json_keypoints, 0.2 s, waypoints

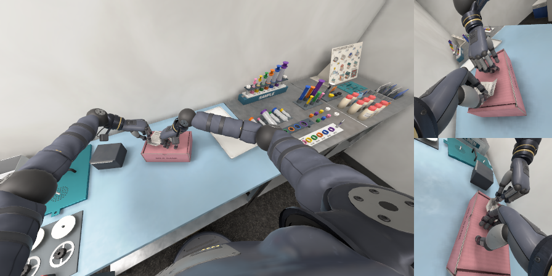R 575 6 952, 0 -1 -100, 51 86 -1, 24, tips 15 27 124, 21 67 125, 4 66 125, -12 67 122, -28 69 109. L 641 104 973, -1 -21 -98, 2 98 -21, 0, tips 13 -40 124, 17 -48 124, 7 -45 63, -10 -43 56, -22 -42 51. Base. Head -19 50. Camera 120 -26 1507, 61 -21 -76, -33 -94 0
{"right": {"points": [574.9, 7.2, 1071.6, 563.5, -13.3, 951.8, 586.3, 25.0, 951.4], "thumb": [15.0, 27.4, 124.5], "index": [21.1, 67.5, 124.9], "middle": [4.3, 66.4, 124.8], "ring": [-12.3, 67.2, 121.6], "little": [-27.7, 69.4, 109.4]}, "left": {"points": [642.2, 129.2, 1090.7, 641.5, 113.8, 971.3, 641.1, 94.3, 975.5], "thumb": [13.0, -40.0, 123.7], "index": [17.2, -47.9, 124.4], "middle": [6.6, -45.1, 62.8], "ring": [-10.5, -43.2, 55.7], "little": [-21.9, -41.8, 50.5]}, "base": [0.0, 0.0, 0.000], "head": [-0.335, 0.866]}

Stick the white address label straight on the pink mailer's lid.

{"right": {"points": [574.6, 6.9, 1051.1, 558.7, -19.4, 932.1, 585.6, 26.9, 930.3], "thumb": [14.4, 26.3, 123.8], "index": [21.1, 75.8, 126.2], "middle": [4.8, 73.7, 127.7], "ring": [-12.3, 67.1, 121.7], "little": [-27.6, 69.3, 109.3]}, "left": {"points": [652.6, 124.9, 1095.0, 651.7, 108.4, 975.6, 651.5, 88.3, 980.2], "thumb": [26.8, -69.9, 107.7], "index": [21.9, -25.0, 112.6], "middle": [6.6, -44.9, 63.5], "ring": [-10.7, -43.5, 55.6], "little": [-21.4, -41.8, 50.4]}, "head": [-0.333, 0.866]}
